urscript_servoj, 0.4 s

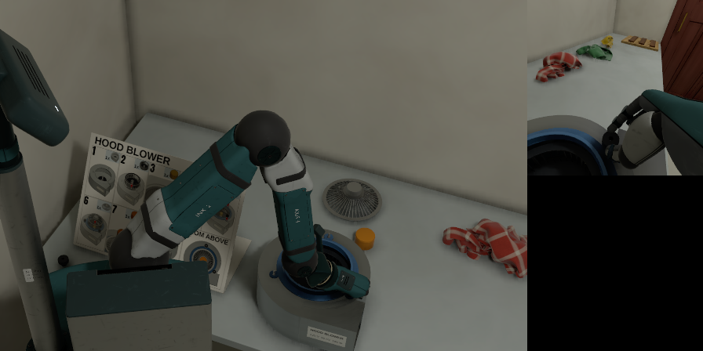R joints 83 37 134 -33 47, 149 -466 134, 47 -18 -86, -49 -87 -8, 7, tips 6 32 122, 18 62 126, 7 45 63. Torso joints 727. Base. Camera -961 -40 1569, 72 -13 -68, -15 -99 4
servoj([1.4563, 0.6391, 2.3441, -0.5781, 0.8287])
rq_move(237)
set_thumb([0.006, 0.032, 0.122])
set_index([0.018, 0.062, 0.126])
set_middle([0.007, 0.045, 0.063])
set_torso([0.727])
set_base([0.000, 0.000, 0.0000])

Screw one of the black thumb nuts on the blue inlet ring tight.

servoj([1.4619, 0.6323, 2.3332, -0.5437, 0.7949])
rq_move(218)
set_thumb([0.007, 0.025, 0.123])
set_index([0.018, 0.069, 0.126])
set_middle([0.007, 0.044, 0.065])
set_base([0.000, 0.000, -0.0002])
